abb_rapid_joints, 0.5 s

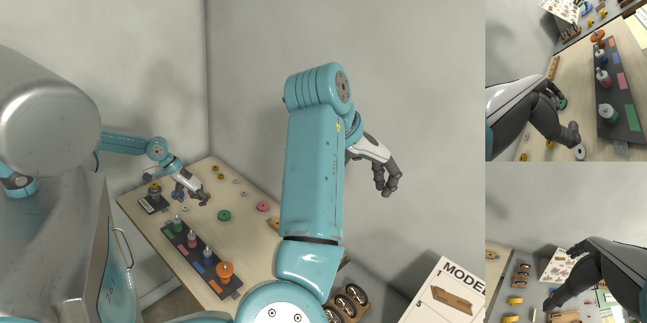R joints 102 6 -55 75 51 -108 53, 552 -30 1295, 0 0 -100, 100 0 0, 96, tips 15 -12 123, 21 106 124, 4 106 125. L joints -48 57 31 117 77 -42 -28, 297 430 885, 0 -1 -100, -90 45 0, 35, tips 15 -13 111, 15 -81 112, 6 -43 74. Torso joints 372. Base. Camera 261 -415 1670, 19 79 -59, 98 -22 3
T_ROB_R: MoveAbsJ [101.9,5.8,-55.1,74.8,51.3,-108.2,53.2], vmax, fine, tool0;
T_ROB_R: g_MoveTo 96.0;
T_ROB_R: Set_thumb [15.0,-12.0,123.1];
T_ROB_R: Set_index [21.2,105.6,124.3];
T_ROB_R: Set_middle [4.0,106.3,125.3];
T_ROB_L: MoveAbsJ [-48.1,56.6,30.6,116.6,77.3,-42.3,-28.5], vmax, fine, tool0;
T_ROB_L: g_MoveTo 34.7;
T_ROB_L: Set_thumb [15.4,-12.6,110.6];
T_ROB_L: Set_index [14.8,-81.3,112.1];
T_ROB_L: Set_middle [6.4,-43.3,74.1];
Set_torso [372.0];
Set_base [0.0,0.0,0.0];

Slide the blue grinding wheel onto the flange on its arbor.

T_ROB_L: MoveAbsJ [-43.4,54.9,34.3,90.2,101.8,-52.5,-67.5], vmax, fine, tool0;
T_ROB_L: Set_thumb [15.3,-12.4,110.6];
T_ROB_L: Set_index [14.8,-81.7,112.2];
T_ROB_L: Set_middle [6.4,-43.3,74.2];
Set_base [0.1,0.0,0.0];
